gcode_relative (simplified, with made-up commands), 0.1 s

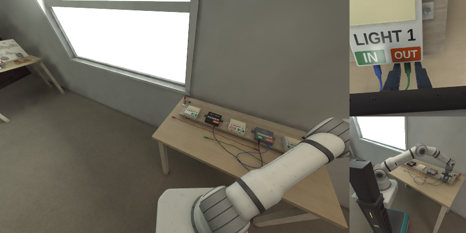R 341 -641 864, 0 -1 -100, -48 -87 0, 25. Base. Camera 5 148 1551, 71 -2 -70, -2 -100 0

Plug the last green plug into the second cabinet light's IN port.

G91 G1 X3.0 Y13.2 Z7.1 A0.0 B0.0 C2.5 S25.5
